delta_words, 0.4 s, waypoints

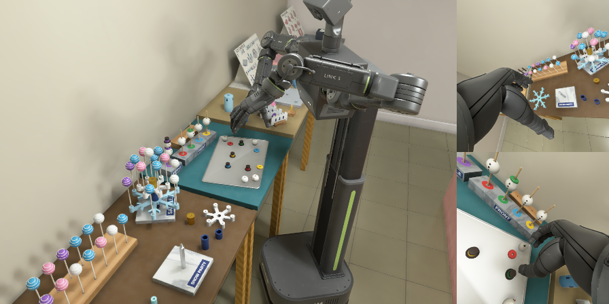R 56 919 1648, 0 100 1, -89 -1 45, 42, tips 13 12 105, 20 66 106, 6 66 106, -8 34 56, -18 33 50. L 66 526 922, 0 100 0, 99 0 16, 81, tips 13 10 103, 18 -89 104, 3 -90 105, -11 -90 102, -24 -88 86. Base. Camera 1058, 0 56 83, 100 0 0

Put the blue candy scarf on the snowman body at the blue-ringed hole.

R right 102 down 95 near 31 ccw 6 tipright 1 close 1t500500500i500499500m500499500l499500500 L right 0 B500500500
